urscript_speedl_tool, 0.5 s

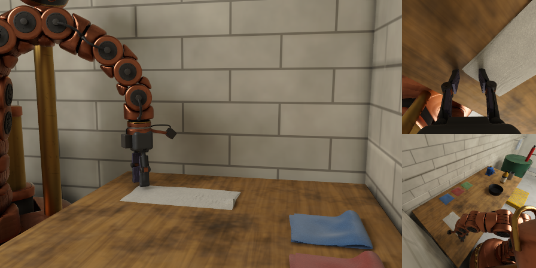R -166 274 1007, 0 100 -1, 51 -1 -86, 41. Camera 297, 0 15 99, 100 0 0

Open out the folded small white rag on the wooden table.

speedl(in_tool([-0.001, 0.007, 0.009, 0.00, 0.00, 0.00]), a=5)
rq_move(183)
